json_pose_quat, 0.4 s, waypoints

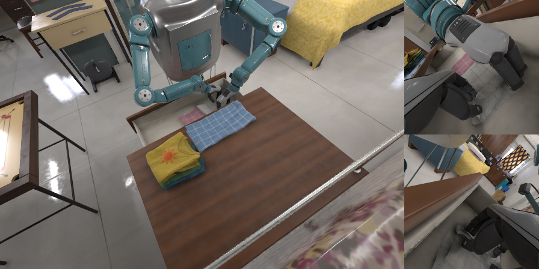R 306 13 604, 0 3 -100, 0 100 3, 19, tips 14 29 124, 21 63 125, 4 63 125. L 401 11 604, 0 0 -100, 0 100 0, 20, tips 15 -28 125, 21 -64 125, 4 -63 125. Base. Camera 1053 -409 1430, -55 21 -81, 51 85 -12
{"right": {"position": [0.306, 0.013, 0.604], "rotation": [0.000, 0.000, -1.000, -0.017], "gripper": 0.019, "thumb": [0.014, 0.029, 0.124], "index": [0.021, 0.063, 0.125], "middle": [0.004, 0.063, 0.125]}, "left": {"position": [0.401, 0.011, 0.604], "rotation": [0.002, -0.001, 1.000, 0.000], "gripper": 0.020, "thumb": [0.015, -0.028, 0.125], "index": [0.021, -0.064, 0.125], "middle": [0.004, -0.063, 0.125]}, "base": [0.000, 0.000, 0.000]}

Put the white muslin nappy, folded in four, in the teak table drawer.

{"right": {"position": [0.306, 0.017, 0.602], "rotation": [0.000, 0.000, -1.000, -0.016], "gripper": 0.037, "thumb": [0.016, 0.016, 0.124], "index": [0.021, 0.069, 0.125], "middle": [0.004, 0.069, 0.125]}, "left": {"position": [0.401, 0.017, 0.603], "gripper": 0.037, "thumb": [0.015, -0.019, 0.124], "index": [0.021, -0.075, 0.125], "middle": [0.004, -0.069, 0.125]}}
